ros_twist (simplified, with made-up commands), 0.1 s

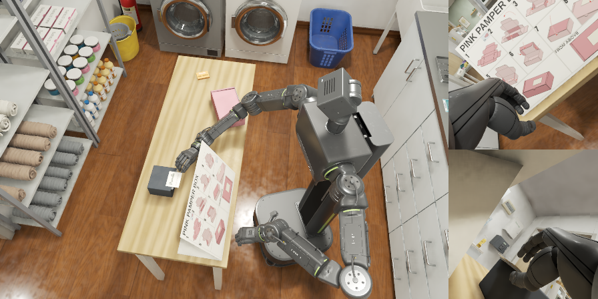R 621 -150 81, 64 62 -45, 30 34 89, 25, tips 13 21 104, 18 58 105, 4 58 106, -10 58 102, -24 60 92. L 421 230 133, 1 0 -100, -94 35 -1, 20, tips 12 -23 105, 17 -55 106, 3 -55 105, -11 -56 103, -23 -58 92. Base. Camera 599 585 1448, -12 -50 -86, -98 22 1

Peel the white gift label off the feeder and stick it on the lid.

right_twist: {linear: {x: 0.041, y: 0.038, z: 0.000}, angular: {x: 0.00, y: 0.00, z: 0.00}}
right_gripper: {position: 0.025}
right_thumb: {thumb_x: 0.000, thumb_y: 0.000, thumb_z: 0.000}
right_index: {index_x: 0.000, index_y: 0.000, index_z: 0.000}
right_middle: {middle_x: 0.000, middle_y: 0.000, middle_z: 0.000}
right_ring: {ring_x: 0.000, ring_y: 0.000, ring_z: 0.000}
right_little: {little_x: 0.000, little_y: 0.000, little_z: 0.000}
left_twist: {linear: {x: 0.000, y: 0.000, z: 0.000}, angular: {x: 0.00, y: 0.00, z: 0.00}}
left_gripper: {position: 0.020}
left_thumb: {thumb_x: 0.000, thumb_y: 0.000, thumb_z: 0.000}
left_index: {index_x: 0.000, index_y: 0.000, index_z: 0.000}
left_middle: {middle_x: 0.000, middle_y: 0.000, middle_z: 0.000}
left_ring: {ring_x: 0.000, ring_y: 0.000, ring_z: 0.000}
left_little: {little_x: 0.000, little_y: 0.000, little_z: 0.000}
cmd_vel: {linear: {x: 0.000, y: 0.000}, angular: {z: 0.00}}
